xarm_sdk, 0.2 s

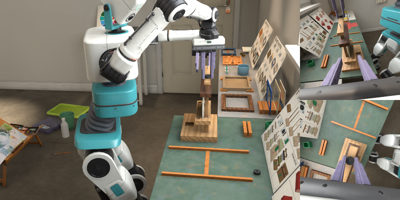R 442 -83 301, 0 0 -100, -99 10 0, 25. L 496 196 237, -24 -83 -50, -96 27 0, 50. Base. Camera 62 -1485 796, 8 92 -38, 99 -11 -4
right.set_servo_cartesian([442.4, -83.4, 300.9, -180.0, 0.2, -95.8])
right.set_gripper_position(167)
left.set_servo_cartesian([495.7, 195.7, 237.0, -179.9, -60.1, -106.0])
left.set_gripper_position(333)
base.move(0.0, 0.0, 0.0)

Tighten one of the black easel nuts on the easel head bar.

right.set_servo_cartesian([442.5, -83.4, 300.9, -180.0, 0.2, -95.8])
right.set_gripper_position(266)
left.set_servo_cartesian([495.9, 196.0, 236.7, -179.8, -60.0, -105.9])
